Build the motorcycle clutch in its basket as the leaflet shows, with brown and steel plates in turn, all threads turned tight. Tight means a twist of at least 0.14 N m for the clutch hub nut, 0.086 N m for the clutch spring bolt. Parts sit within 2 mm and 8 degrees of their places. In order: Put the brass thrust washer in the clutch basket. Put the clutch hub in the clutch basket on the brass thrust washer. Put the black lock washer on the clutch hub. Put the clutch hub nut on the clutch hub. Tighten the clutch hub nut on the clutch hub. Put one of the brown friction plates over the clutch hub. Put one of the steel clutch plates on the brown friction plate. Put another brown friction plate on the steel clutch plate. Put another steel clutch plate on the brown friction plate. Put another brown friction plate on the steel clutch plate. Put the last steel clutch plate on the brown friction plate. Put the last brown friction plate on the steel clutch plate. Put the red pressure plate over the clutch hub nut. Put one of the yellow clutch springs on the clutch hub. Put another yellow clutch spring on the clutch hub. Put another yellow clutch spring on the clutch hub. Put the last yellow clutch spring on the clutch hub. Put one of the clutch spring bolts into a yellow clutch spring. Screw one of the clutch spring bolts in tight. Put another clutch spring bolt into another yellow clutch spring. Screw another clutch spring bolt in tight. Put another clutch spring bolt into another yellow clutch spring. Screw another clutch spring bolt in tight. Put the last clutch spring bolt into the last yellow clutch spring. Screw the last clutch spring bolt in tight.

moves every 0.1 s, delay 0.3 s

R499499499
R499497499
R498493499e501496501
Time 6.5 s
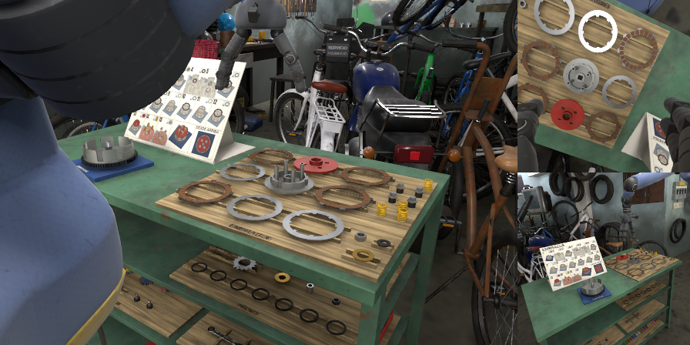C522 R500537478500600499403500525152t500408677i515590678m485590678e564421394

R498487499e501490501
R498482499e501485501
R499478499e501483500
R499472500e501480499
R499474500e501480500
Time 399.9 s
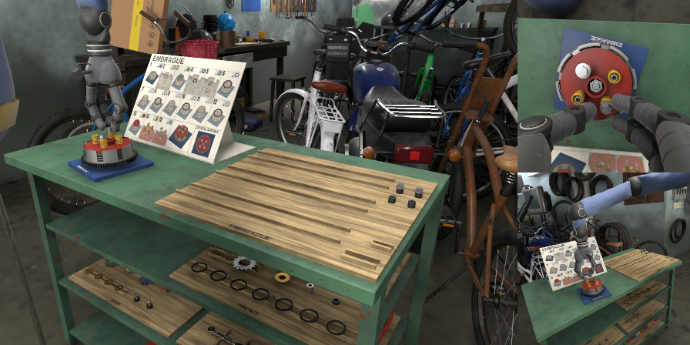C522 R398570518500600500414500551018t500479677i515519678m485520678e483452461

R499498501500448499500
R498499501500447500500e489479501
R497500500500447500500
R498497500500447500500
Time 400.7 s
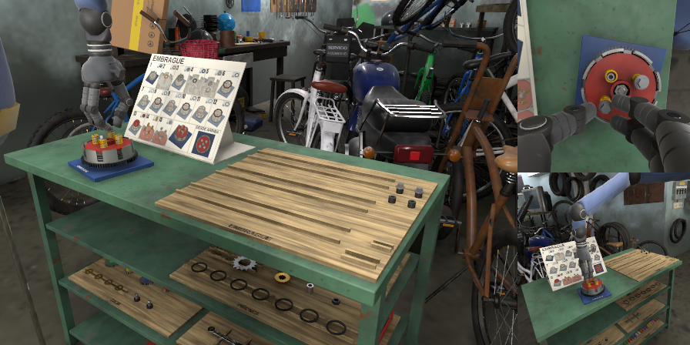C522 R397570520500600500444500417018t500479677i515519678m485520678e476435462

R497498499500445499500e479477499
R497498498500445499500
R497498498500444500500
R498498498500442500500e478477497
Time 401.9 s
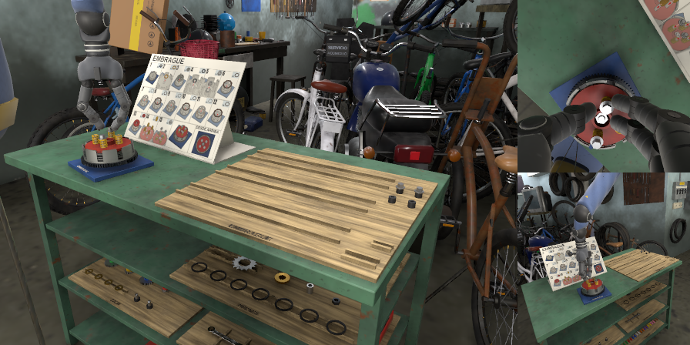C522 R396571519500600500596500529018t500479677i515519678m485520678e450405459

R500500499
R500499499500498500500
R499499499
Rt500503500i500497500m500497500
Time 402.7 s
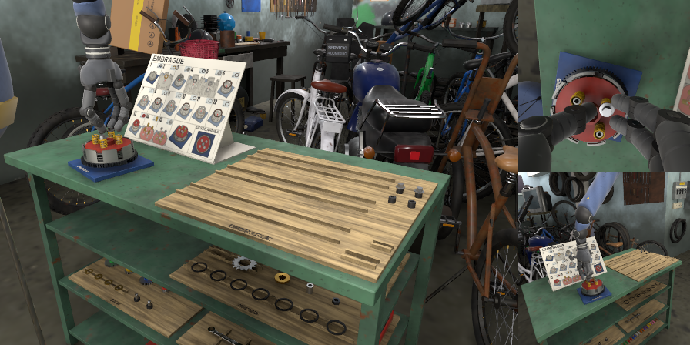C522 R396572518500600500558500582015t500480676i515518678m485518678e445403458

Rt500505500i500496500m500500499
Rt500499500i500496500m500501500
Rt500499500i500495500
Ri500495500
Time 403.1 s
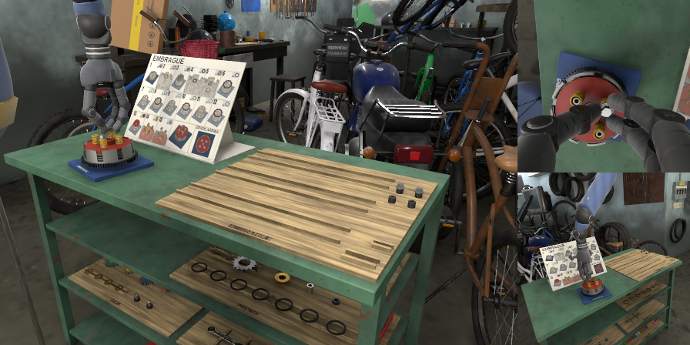C522 R396572518500600500558500582005t500486677i515513678m485514678e445403458

Rt500502500i500499500m500499500
Rt500505498i500498499m500497499
Rt500506497i500498498m500496498
R499499499500502500500t500506498i500497499m500496499
R499500499500516500500i500497499m500496499e516515505
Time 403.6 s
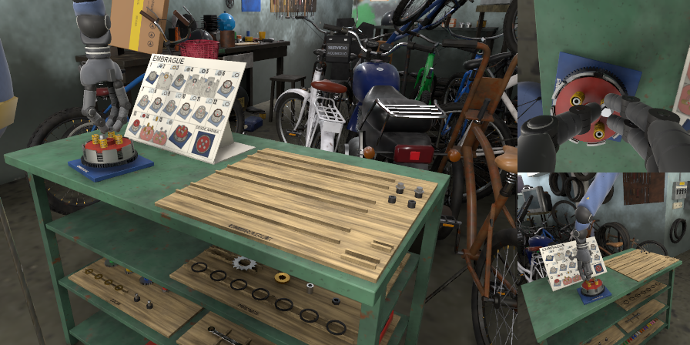C522 R396572518500600500558500582004t500486677i515510678m485515678e445403458

R499500499500534500500
R500501500500547500500t500505498m500496499
R499501501500554500500t500506498i500497499m500495499
R499501500500557500500t500507497m500495498
R500501500500558500500
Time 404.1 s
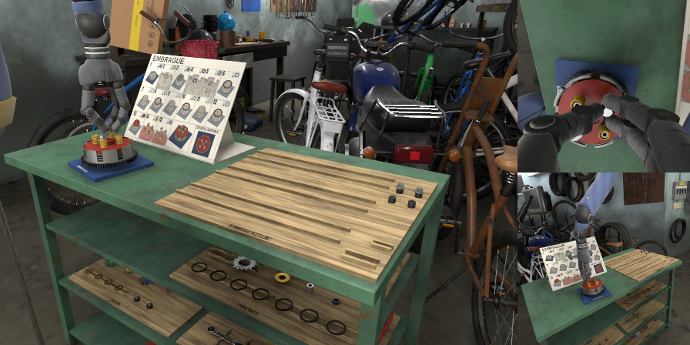C522 R396572518500600500575500566000t500488676i515508677m485513678e450406459

R500501500500558501500i500496498m500494498
R500501500500557501500m500495499e520531504
R501502499499556501500
R501502499499556500500
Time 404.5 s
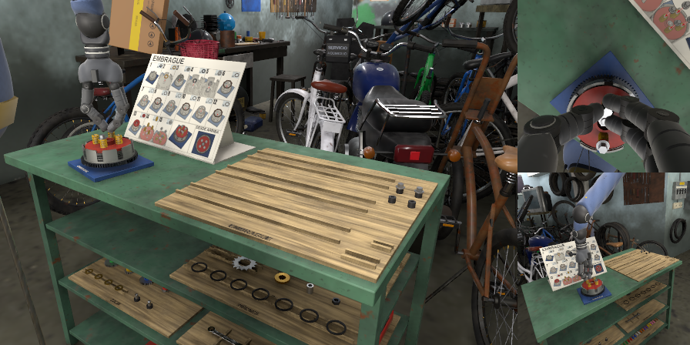C522 R396572519500600500600500493000t500489676i515507677m485512677e461416462

R501502499500555500500e513528502
R500502499500555500500
R500502498500555500500
R500502498500555500500
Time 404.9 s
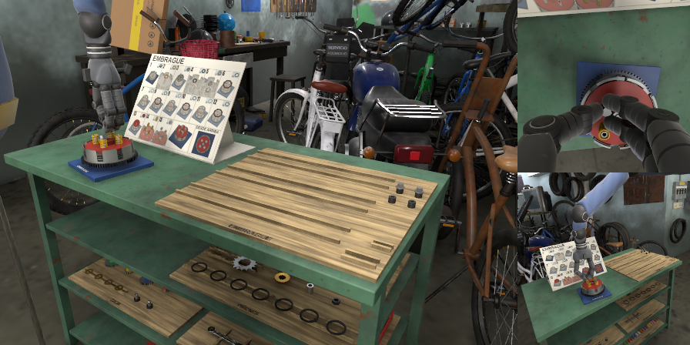C522 R396572520500600500563500423000t500488676i515507677m485511677e470427462

R500502498500554500500e510527500
R500502497500554501500
R500502497500553500500
R500502497500552500500
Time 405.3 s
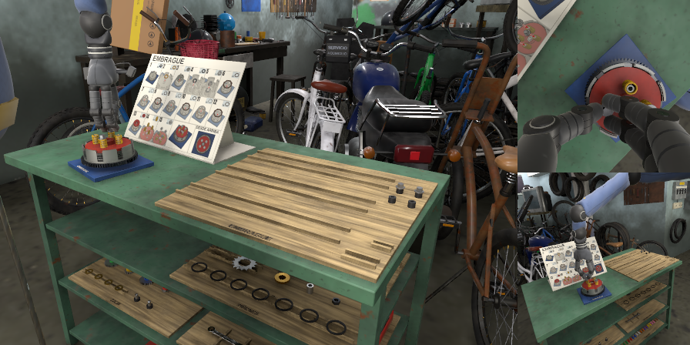C522 R397572520500600500490500401000t500488676i515507677m485511677e476437462

R499502497500552500500e504522500
R499502497500553500500
R499502497500553500500
R499502497500552500500e502522499
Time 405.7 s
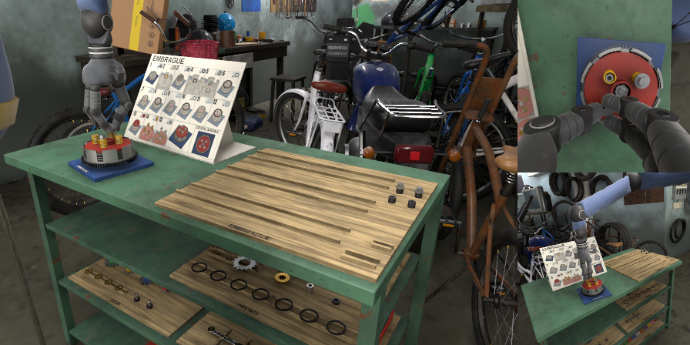C522 R398572520500600500424500435000t500488676i515507677m485511677e481447462

R499502497500552500500
R498502497499552500500
R498502497499552500500
R498502497500551500500e498519499
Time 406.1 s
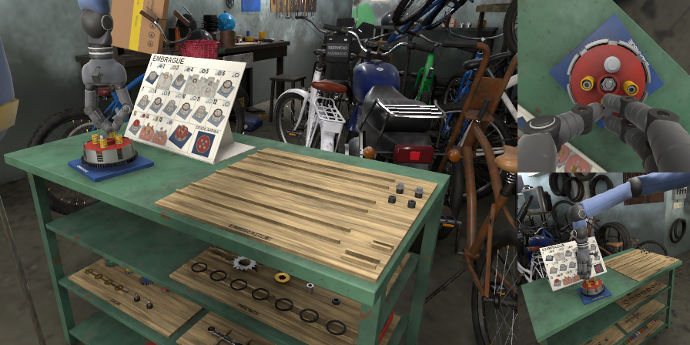C522 R398572519500600500400500505000t500488676i515507677m485511677e484455461

R498502498500550500500
R498502498499550500500
R498502498499550500500e498516498
R498503499500550500500
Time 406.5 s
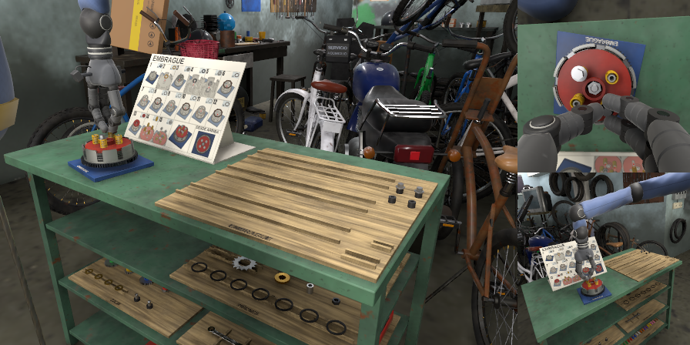C522 R398572518500600500430499571000t500488676i515507677m485511677e485462460

R498502499500550500500e497512499
R498502499499538500500
R499502499499519500500
hold
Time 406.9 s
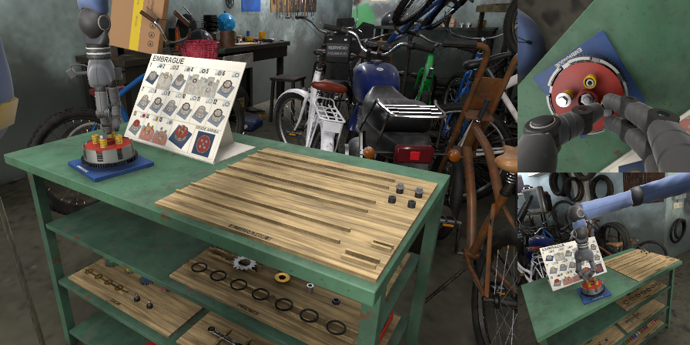C522 R397572518500600501494499600000t500488676i515508677m485511677e485468459

hold
Ri500497499
R500502498t500503499i500501500m500499500e499496501
Rt500496500i500507501m500505501e498492502
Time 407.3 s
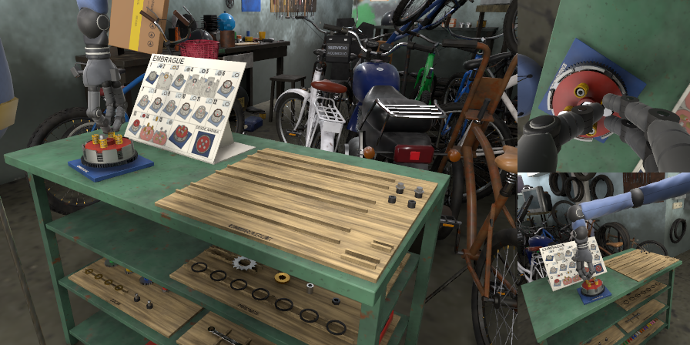C522 R396572518500600500528500596000t500488676i515508677m485511677e484470459

Rt500491500i500511501m500508501
Rt500490500i500512501m500508501
Rt500494500i500511501m500507501
Ri500508502
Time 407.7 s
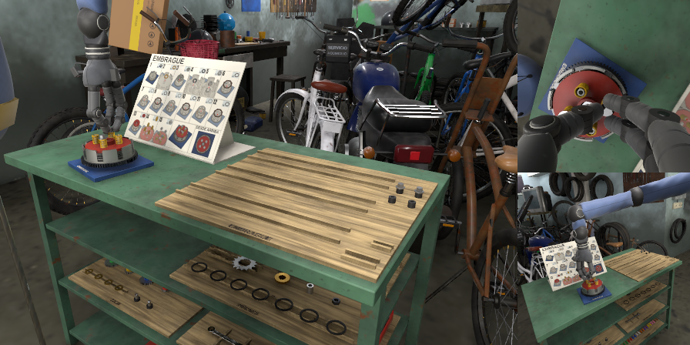C522 R396572518500600500528500596000t500488676i515509677m485512677e484468459

Ri500503500m500501500
R499498499i500499500m500499500
R499495499
R499493499500496500500i500498500
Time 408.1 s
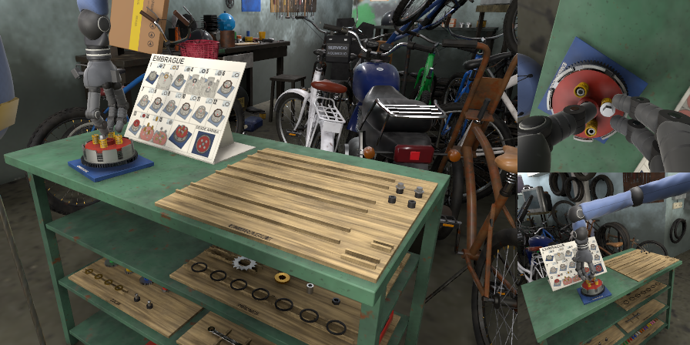C522 R397573518500600500528500596019t500479676i515521678m485520678e484468459

R499494500500480500500
R500495500500463500500i500499500
R501497500500453499500e500485501
R501498499500450499500
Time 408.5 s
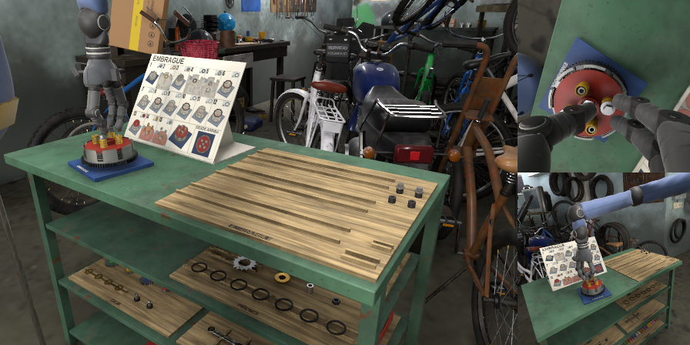C522 R397571518500600500526500596019t500479676i515520678m485520678e485467459

R500498500500449500500
R500499500500449500500e498484502
R500499500500449500500
R500498500500450499500
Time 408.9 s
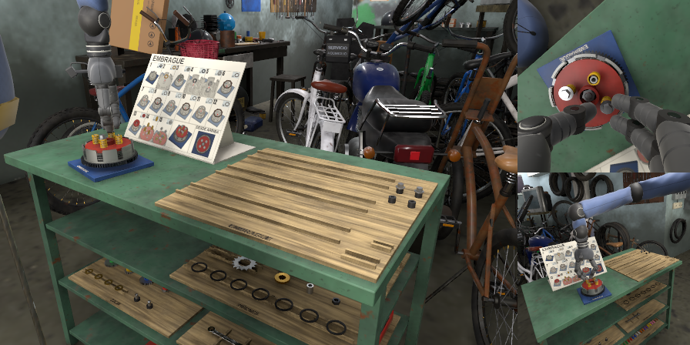C522 R397571518500600500466500594018t500479676i515520678m485519678e485461460

R500498501500449499500
R499499501500449500500e493482503
R499499501500449500500
R499498501500449500500
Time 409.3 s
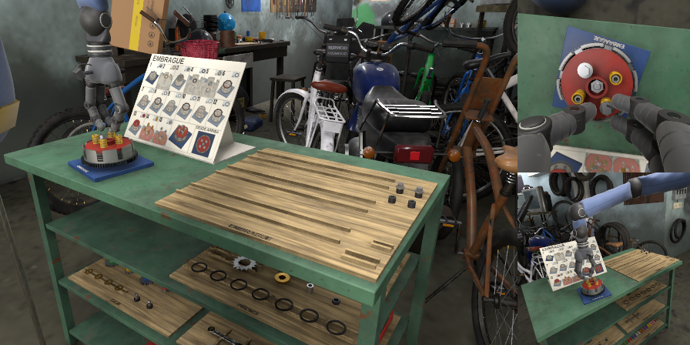C522 R398571518500600500411500546018t500479676i515520678m485519678e484454461

R498499501500448500500
R498498502500447500500e489479502
R498499500500447499500
R498498500501447499500
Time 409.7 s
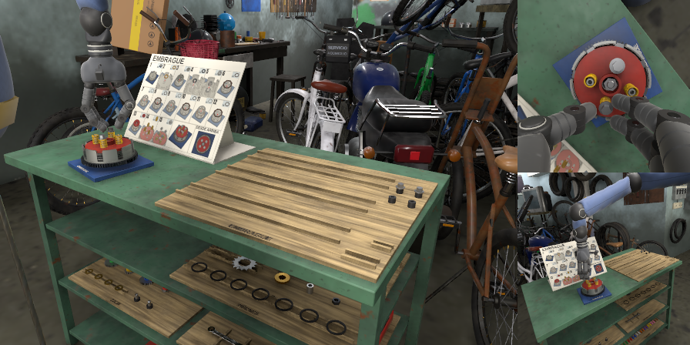C522 R398571519500600500403500474018t500479676i515520678m485519678e481446462

R497498500500447500500
R497498500500447500500e485480501
R497498500500446500500
R497499499500445500500
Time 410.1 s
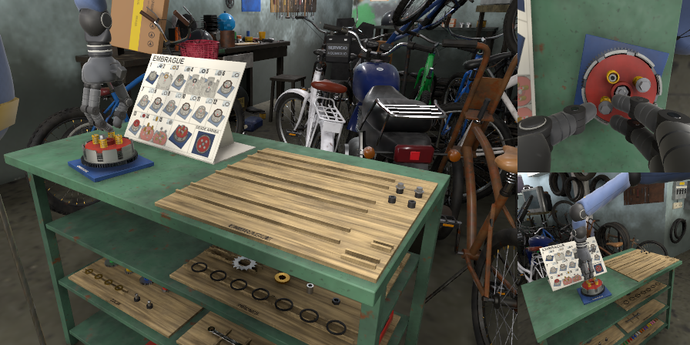C522 R398571520501600500449500414018t500479676i515520678m485519678e477437462

R497498499500444500500e482476499
R497498498500444500500
R498498498501445500500
R498499498500445500500
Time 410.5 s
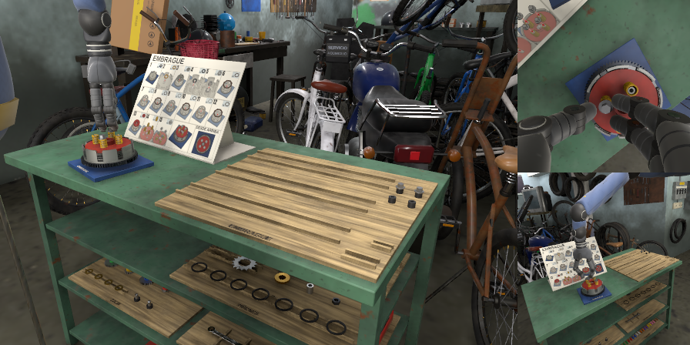C522 R397571520500600500525500403018t500479676i515520678m485519678e471427462

R499499498500444500500
R498501497500444500500e474479497
R499502497501443500500
R499502497501442499500
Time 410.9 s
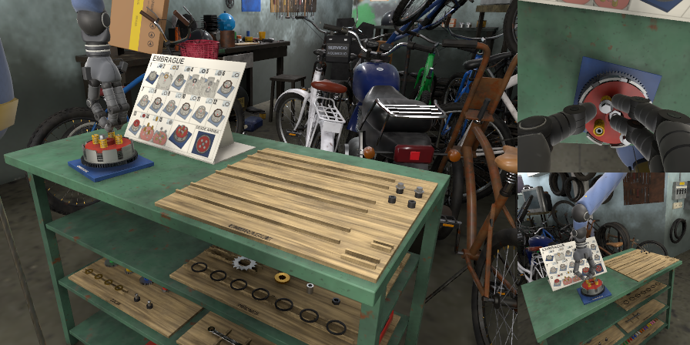C522 R396571519500600500587500451018t500479676i515520678m485519678e463417461

R500503497500443499500
R500501499500461500500
R499500499500483500500
R500499499
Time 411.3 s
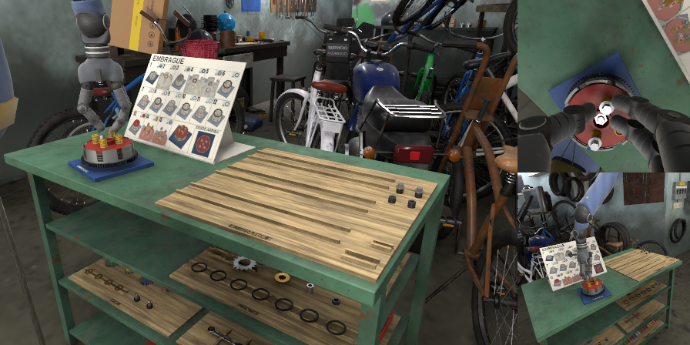C522 R396572518500600500595500532018t500479676i515519678m485519678e451407460

hold
Rt500501500i500498500m500498500
Rt500504500i500496500m500495500
Ri500495500
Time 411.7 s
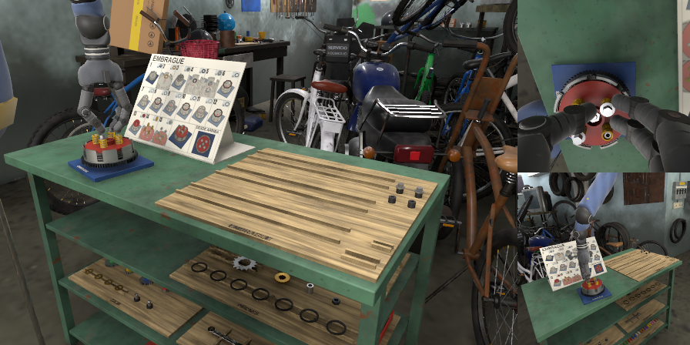C522 R396573518500600500578500563018t500479676i515519678m485519678e446404459

Rt500504500i500495500m500495500
Rt500504500i500495500m500495500
Rt500504501i500495500m500495500
Rt500504501i500495500m500500499
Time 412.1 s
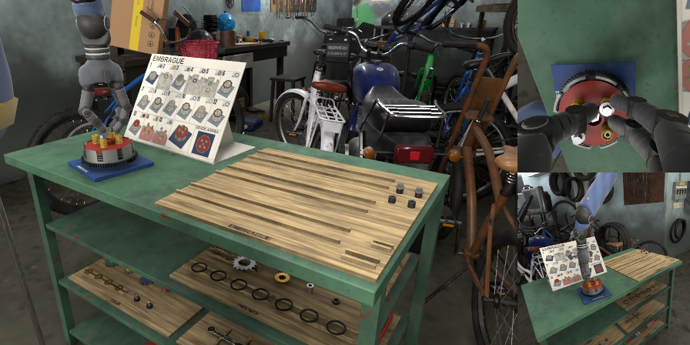C522 R396573518500600500578500563012t500482676i515516678m485516678e446404459

Rt500499500i500494499m500501499
Rt500501499i500498499m500498499
Rt500504498i500496498m500495499
R499500499500501500500t500506498i500496498m500494499
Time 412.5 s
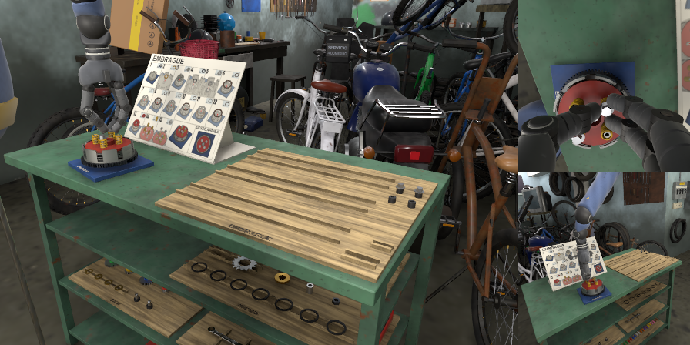C522 R396572518500600500578500563004t500486677i515513679m485513678e446404459

R498500499500514500500e515516505
R498500500500531501500
R499501501500545501500t500504499i500497499e524523506
R499501501500553501500i500496499
R499501501500557500500t500505498m500497499
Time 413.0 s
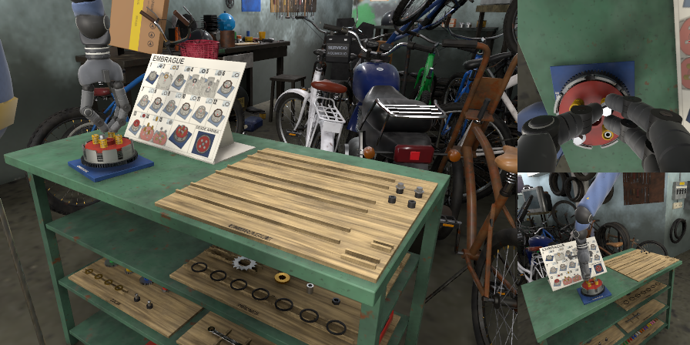C522 R396572518501600500582499557000t500488676i515511678m485511677e449406459

R500502501500558500500t500506497i500495498m500495498
R500502501500558500500
R500502500500558501500e519531504
R500502500500556501500
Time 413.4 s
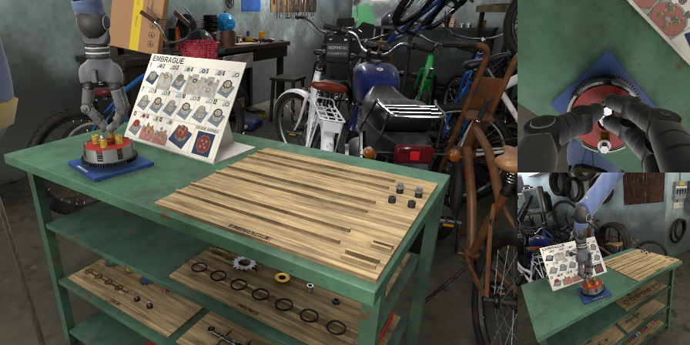C522 R396572519500600500599500489000t500489676i515510677m485510677e459414461

R501502500500556501500
R501502499500555500500
R501502499500555500500e514529501
R501502499500555501500
